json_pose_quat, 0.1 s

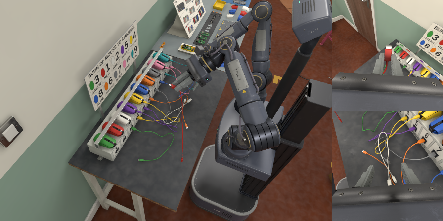R 407 -87 153, 24 67 -71, 94 -33 1, 64. L 359 275 518, 59 55 -59, 68 -73 0, 15. Base. Camera 151 875 1187, 23 -57 -79, -91 -40 2
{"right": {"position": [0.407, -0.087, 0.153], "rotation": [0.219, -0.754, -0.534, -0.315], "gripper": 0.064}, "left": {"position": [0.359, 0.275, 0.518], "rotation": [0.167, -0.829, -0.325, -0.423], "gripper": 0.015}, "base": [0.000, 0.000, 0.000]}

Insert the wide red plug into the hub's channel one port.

{"left": {"position": [0.357, 0.294, 0.492], "rotation": [0.182, -0.819, -0.378, -0.392], "gripper": 0.000}}
